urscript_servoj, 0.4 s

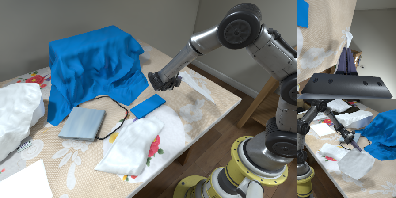R joints -22 19 34 93 112 -68 53, 439 -46 186, 24 -83 -51, 15 -49 86, 2. Camera 63 450 658, 55 -44 -71, -62 -78 0
servoj([-0.3790, 0.3315, 0.5970, 1.6248, 1.9573, -1.1841, 0.9256])
rq_move(250)

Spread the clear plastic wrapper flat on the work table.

servoj([-0.2278, 0.4646, 0.5851, 1.5119, 2.0311, -1.2362, 0.9658])
rq_move(255)
